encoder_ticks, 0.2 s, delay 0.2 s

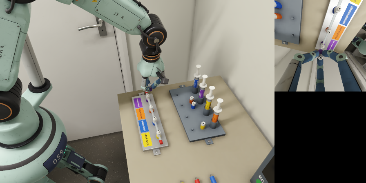R joints -31 20 106 5 48 -165, 368 267 97, -9 11 -99, -98 -21 7, 9, tips 0 -12 147, 12 7 147, -11 6 146. Torso joints 255. Base. Camera 517 -303 650, -24 67 -70, 96 25 -9
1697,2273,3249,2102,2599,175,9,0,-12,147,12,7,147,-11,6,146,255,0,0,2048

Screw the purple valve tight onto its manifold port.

1694,2264,3269,2103,2589,169,0,0,-8,145,7,3,144,-7,4,144,255,0,0,2048
